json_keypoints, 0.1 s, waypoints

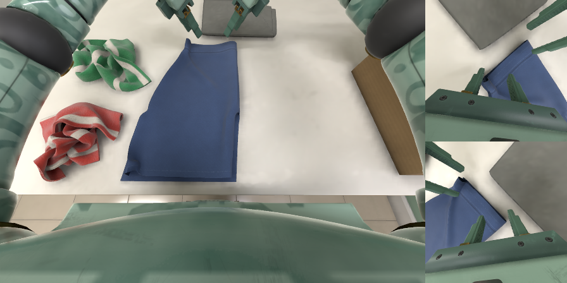R 732 -65 65, 11 42 -90, 83 -54 -15, 50. L 727 64 65, 14 -43 -89, -79 -59 16, 50. Base. Head 0 69. Camera 221 0 362, 36 0 -93, 0 -100 0
{"right": {"points": [718.4, -115.7, 172.6, 703.2, -45.7, 70.1, 761.2, -83.9, 59.5]}, "left": {"points": [709.8, 115.7, 171.7, 698.7, 43.4, 70.3, 754.4, 84.9, 59.0]}, "base": [0.0, 0.0, 0.000], "head": [0.000, 1.200]}

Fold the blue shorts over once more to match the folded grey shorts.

{"right": {"points": [722.7, -115.7, 170.8, 710.1, -44.8, 68.5, 767.2, -84.3, 58.2]}, "left": {"points": [711.5, 115.3, 170.2, 699.1, 42.4, 69.3, 755.3, 83.2, 57.5]}, "base": [0.2, -0.5, 0.001], "head": [0.000, 1.199]}
